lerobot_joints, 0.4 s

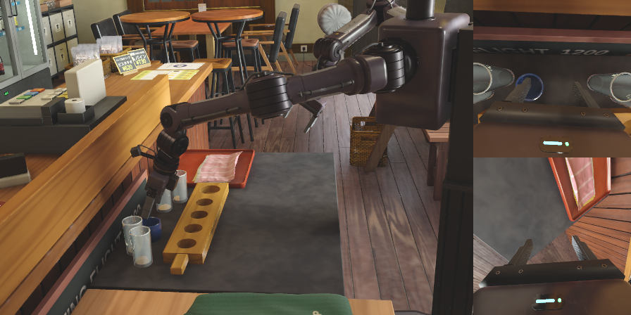R joints 107 42 -118 121 -61 -26 72, 497 -145 155, 50 1 -87, 87 3 50, 80. L joints 83 57 -101 64 -53 -6 118, 625 487 72, 35 13 -93, 36 -93 0, 86. Torso joints 748. Base. Camera -366 1539 744, 52 -78 -35, -84 -54 -5
{"right_j1.pos": 107.1, "right_j2.pos": 42.3, "right_j3.pos": -117.7, "right_j4.pos": 121.4, "right_j5.pos": -61.4, "right_j6.pos": -26.4, "right_j7.pos": 72.4, "right_grip.pos": 73, "left_j1.pos": 82.8, "left_j2.pos": 57.1, "left_j3.pos": -101.4, "left_j4.pos": 63.5, "left_j5.pos": -52.8, "left_j6.pos": -6.3, "left_j7.pos": 118.0, "left_grip.pos": 78, "t1.pos": 748.0, "forward.pos": 0.0, "left.pos": 0.0, "turn_left.pos": 0.0}

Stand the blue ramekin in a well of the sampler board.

{"right_j1.pos": 107.1, "right_j2.pos": 42.3, "right_j3.pos": -117.7, "right_j4.pos": 121.4, "right_j5.pos": -61.4, "right_j6.pos": -26.4, "right_j7.pos": 72.4, "right_grip.pos": 73, "left_j1.pos": 81.9, "left_j2.pos": 56.1, "left_j3.pos": -98.6, "left_j4.pos": 63.2, "left_j5.pos": -57.4, "left_j6.pos": -11.9, "left_j7.pos": 131.1, "left_grip.pos": 78, "t1.pos": 748.0, "forward.pos": 0.0, "left.pos": -0.1, "turn_left.pos": 0.0}
